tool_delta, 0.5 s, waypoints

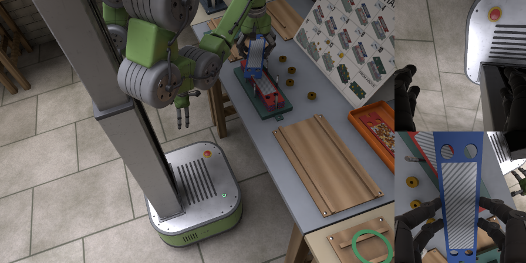R 97 687 849, 0 100 1, -98 0 20, 50, tips 19 -33 146, 18 33 146, -18 33 146, -18 -33 146. L -251 1076 952, -27 96 4, 28 12 -95, 126, tips 18 74 147, 18 -74 147, -18 -74 147, -18 74 147. Base. Camera 1601, -12 78 61, 99 15 0

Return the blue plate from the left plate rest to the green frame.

R566477509500502444485t500517495i500475493m500475493r500524493 L500500500 B500500500
